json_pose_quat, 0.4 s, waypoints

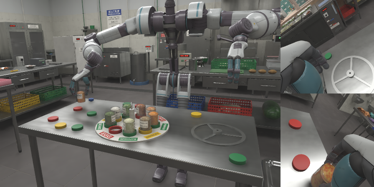R 523 -491 88, 1 0 -100, 71 -71 1, 45, tips 21 26 153, 30 92 155, 6 90 154. L 577 439 248, 1 0 -100, -100 -1 -1, 75, tips 21 -10 153, 30 -106 155, 6 -106 155. Base. Camera 1666 423 445, -89 -37 -25, -38 92 -3
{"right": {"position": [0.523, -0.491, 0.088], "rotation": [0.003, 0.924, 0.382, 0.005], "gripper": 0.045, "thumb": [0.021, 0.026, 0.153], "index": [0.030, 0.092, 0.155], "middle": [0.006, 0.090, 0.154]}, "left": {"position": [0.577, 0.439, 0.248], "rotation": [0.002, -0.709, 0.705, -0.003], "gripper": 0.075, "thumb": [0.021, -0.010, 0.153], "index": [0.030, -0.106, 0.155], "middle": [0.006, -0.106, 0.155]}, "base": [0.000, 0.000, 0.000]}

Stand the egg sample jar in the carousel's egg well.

{"right": {"position": [0.605, -0.377, 0.126], "rotation": [0.001, 0.902, 0.432, 0.000], "gripper": 0.030, "thumb": [0.025, 0.059, 0.143], "index": [0.029, 0.068, 0.149], "middle": [0.007, 0.080, 0.151]}, "left": {"position": [0.578, 0.440, 0.247], "gripper": 0.076}}
